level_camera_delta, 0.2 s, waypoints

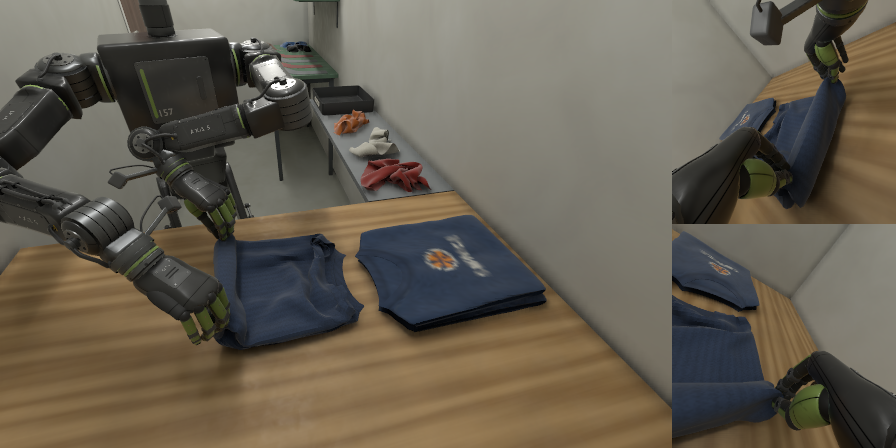R -193 459 317, 16 99 -6, 93 -17 -34, 0, tips 19 42 123, 23 57 127, 8 49 127, -12 47 121, -28 50 109. L -252 456 536, 17 98 -8, -89 19 42, 0, tips 14 -47 124, 16 -61 127, 4 -59 126, -12 -48 120, -28 -53 109. Base. Camera 547, 1 62 78, 100 -2 0

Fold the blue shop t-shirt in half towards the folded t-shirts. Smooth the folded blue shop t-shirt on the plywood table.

R532472506500500499500t500530484i496477490m497488494r500501500l500500500 L531472507500500499500t506467482i503525491m501512495r500500500l500501500 B500500500
